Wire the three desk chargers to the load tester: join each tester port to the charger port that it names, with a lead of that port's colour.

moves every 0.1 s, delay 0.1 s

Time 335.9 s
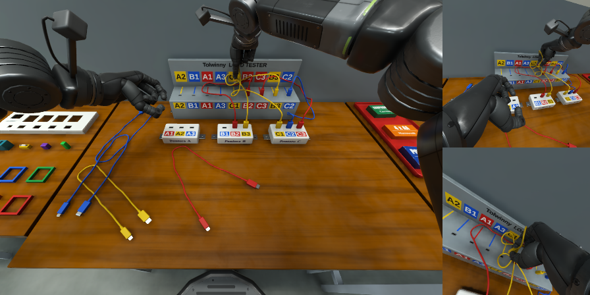C550 R514566382497600505508495600000t515537624i517556625m506545563r490543556l478541551e564520293 L469560332570571505507500400015t517474607i517431607m506456574r490460566l479461559e375539257 E500536

R501513499501500501500
R501505498 L499498499
hold
hold
hold
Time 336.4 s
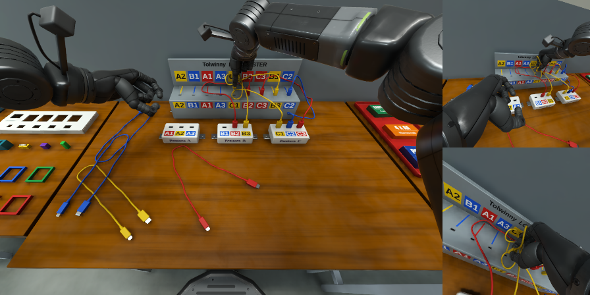C550 R514572383497600506507494600000t515537624i517556625m506545563r490543556l478541551e566522294 L467559332571570504505500400015t517474607i517431607m506456574r490460566l479461559e373540255 E500536

hold
hold
hold
R502498499
L502498498
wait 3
R504501498500503500500
R507504498500505500500
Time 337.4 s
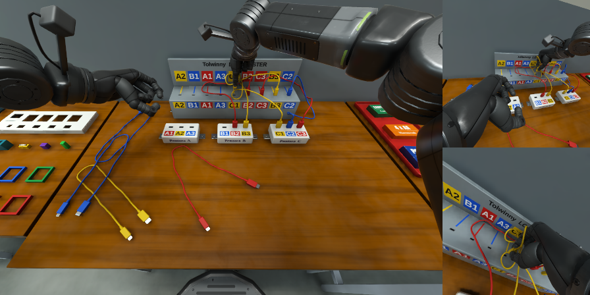C550 R514571383497600506507494600000t515537624i517556625m506545563r490543556l478541551e566522294 L467559332571570504505500400015t517474607i517431607m506456574r490460566l479461559e374540255 E500536

R506508498
R503510498
R498510499
R495507499
R492503499
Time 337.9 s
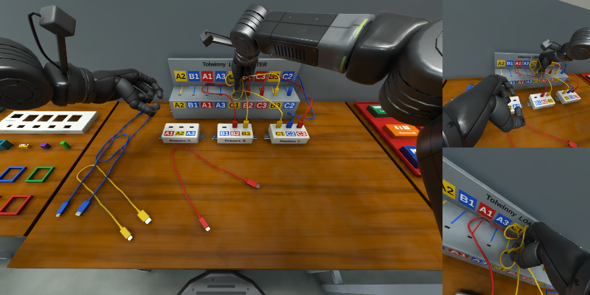C550 R516575382497600506512494599000t515537624i517556625m506545563r490543556l478541551e567523294 L467559332571570504505500400015t517474607i517431607m506456574r490460566l479461559e374540255 E500536

R493500499
R499498499
R505499499
R507500499
R504502499
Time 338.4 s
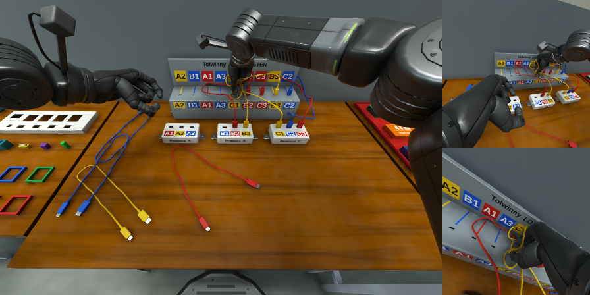C550 R514577382497600506512494599000t515537624i517556625m506545563r490543556l478541551e565524295 L467559332571570504505500400015t517474607i517431607m506456574r490460566l479461559e374540255 E500536

R501503499
R500504499
R501504499
L501499500
hold
